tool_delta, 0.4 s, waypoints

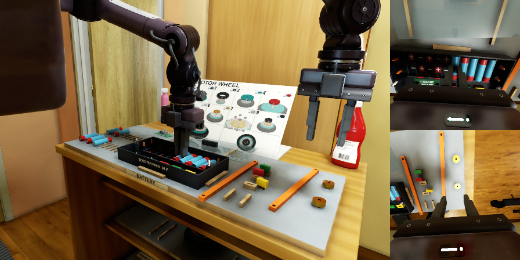R 247 123 435, 0 100 0, 81 0 -59, 40. L -30 232 625, 0 100 0, 81 0 -59, 8. Base. Camera 280, 1 26 96, 100 -3 0

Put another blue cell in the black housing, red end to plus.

R503501501500499500500 L494460451500499500523 B500500500
